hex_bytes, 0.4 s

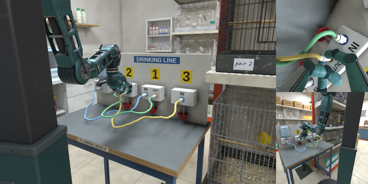R -72 251 996, 35 75 56, 40 -66 63, 22, tips 0 30 107, 13 7 151, -12 7 150. Base. Camera 1236, 0 24 97, 100 2 0

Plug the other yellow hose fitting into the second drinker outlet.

7FD87786D800800800F328008008008008008008008008007FC800800
